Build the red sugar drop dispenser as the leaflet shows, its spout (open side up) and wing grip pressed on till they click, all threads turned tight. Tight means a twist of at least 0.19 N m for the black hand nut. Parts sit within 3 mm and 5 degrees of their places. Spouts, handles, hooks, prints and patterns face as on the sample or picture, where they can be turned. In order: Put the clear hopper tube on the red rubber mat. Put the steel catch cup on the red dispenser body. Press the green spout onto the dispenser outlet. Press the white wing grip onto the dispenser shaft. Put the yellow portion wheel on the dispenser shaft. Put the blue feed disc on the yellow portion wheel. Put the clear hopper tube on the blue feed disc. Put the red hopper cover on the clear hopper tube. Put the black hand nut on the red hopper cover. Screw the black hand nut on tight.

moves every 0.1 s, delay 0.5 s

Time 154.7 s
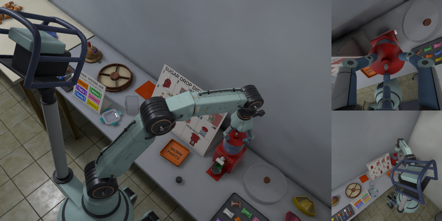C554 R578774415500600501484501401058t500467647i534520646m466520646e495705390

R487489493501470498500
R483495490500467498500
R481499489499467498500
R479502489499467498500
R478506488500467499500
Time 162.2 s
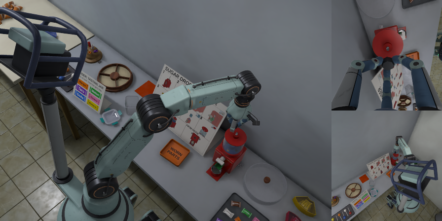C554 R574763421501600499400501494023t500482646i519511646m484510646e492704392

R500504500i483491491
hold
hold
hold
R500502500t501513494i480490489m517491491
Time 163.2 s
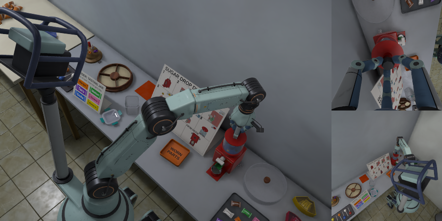C554 R578768416499600498400499494023t500483646i520511646m484510646e496707391

R501501500500550499500
R501501500500553499500
R501501500500553499500
R501501500500553499500
R500501500500552500500
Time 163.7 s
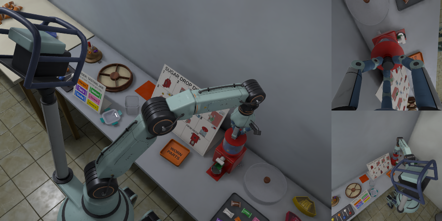C554 R578770416499600498401499516022t500483646i519511646m484509646e496707391

R500501500500553500500
R500501500499553499500
R500501500499552499500t501514493m517492491
R500501500500552499500
R500501500500553499500
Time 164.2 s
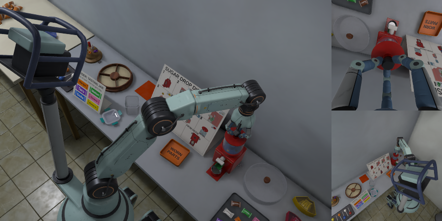C554 R578770415499600498458501591022t500482646i519511646m485509646e496707391

R500501500500553499500
R500501500500552499500
R500501500500553499500
R500501501499553499500
R500501501499552499500
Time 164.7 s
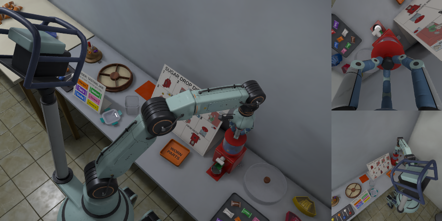C554 R578770415499600498552502585022t500482646i519511646m484509646e496706391

R500501501500552499500
R500501501500552499500
R500501501499553499500
R500501501499553499500
R501501501500552499500
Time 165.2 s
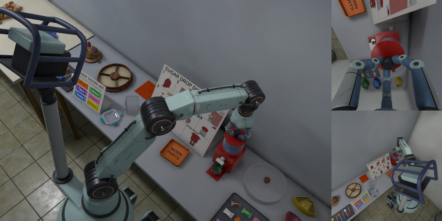C554 R577770415499600498600501504022t500482646i519511646m484509646e495706390

R501501501500552499500
R501501501499552499500
R501501501499552499500
R501501501500552499500
R501501500500552499500
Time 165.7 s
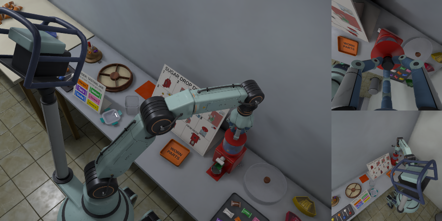C554 R577770415499600498559499419022t500483646i519511646m484509646e495706391

R501501500500553499500
R501501500499552499500
R501501500499549499500
R500501500500530500500
R500501500500512500500
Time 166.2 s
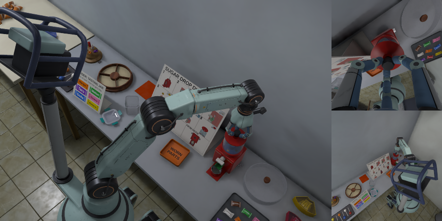C554 R577770416499600498467498406022t500483646i519511646m484509646e495706391

R500501500500502500500
hold
Rt501510495i484492492m514494493
R499501500500498500500t500503499i495497498m505498498
R499501500500493500500t500499500i501500500m499500500
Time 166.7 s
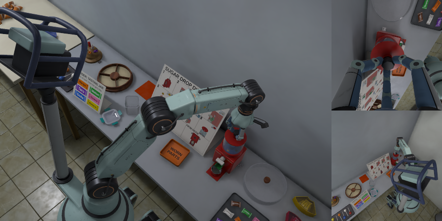C554 R578770416499600498411498455022t500483646i519511646m484509646e496706391

R499501500500475501500t500497500i503502500m497502500
R499501500500457501500t500495500i504503500m496503500
R499500500500448501500t500492500i506503500m494505500
R499499499500446501500m494504500
R499500499501448501500t500496500i501500500m497502500
R499500499501447501500i498499500
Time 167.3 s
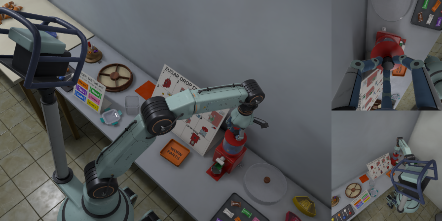C554 R578770416499600498412498452024t500481646i520512646m483509646e495706391

R500500499500448501500
R500500499500447501500
R500500499500447501500
R500500498500448501500
R501500498501447501500
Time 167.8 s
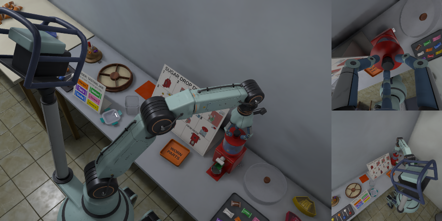C554 R577770416499600498484498401040t500473646i526515646m476514646e495706391

R501500499501447501500
R501500499500447501500
R501500500500448501500
R501500500500447501500
R502500500500447501500
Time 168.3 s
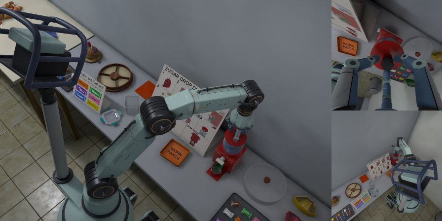C554 R577770415499600498573499432038t500473646i523514646m476514646e495706391

R502500500500448501500
R501500500500448501500
R501500501500447501500
R501500501500447501500
R501500501500447501500
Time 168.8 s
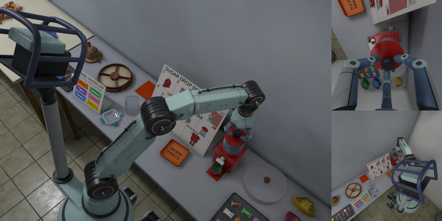C554 R578770415499600498597501524038t500473646i523514646m476514646e495706390

R500500501500447501500
R500500501501448501500
R500500501501447501500
R500500501500447501500
R499501502500447501500
